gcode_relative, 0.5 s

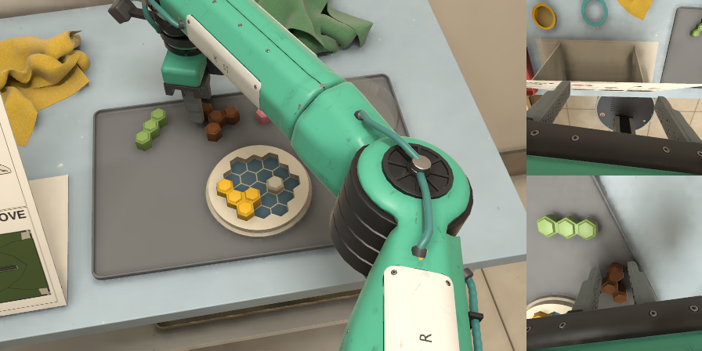R 772 -105 33, -1 1 -100, 98 -19 -1, 35. L 619 219 332, 0 0 -100, 0 -100 0, 110. Camera 202 -207 701, 55 2 -83, -1 -100 -3

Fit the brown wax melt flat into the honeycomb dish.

T1 G91 G1 X0.1 Y0.1 Z-5.1
